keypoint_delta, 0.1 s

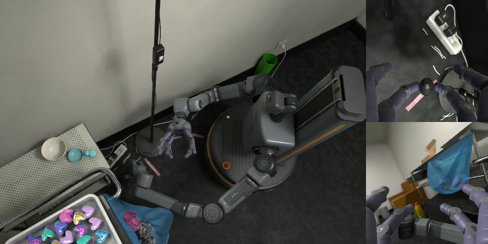R 112 1308 354, -9 -13 -99, -93 36 3, 150, tips 22 -87 176, 22 82 176, -22 37 176, -22 -37 176. L -108 1858 382, -25 89 37, -9 -40 91, 126, tips 22 63 176, 22 -82 176, -22 -24 176, -22 24 177. Camera 1992, 10 93 36, 99 -11 0

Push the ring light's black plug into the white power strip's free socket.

R505458496495501492477474514t500500500i500500500m500500500r500500500 L493509496476470507465492527t500500500i500500500m500515495r500485495
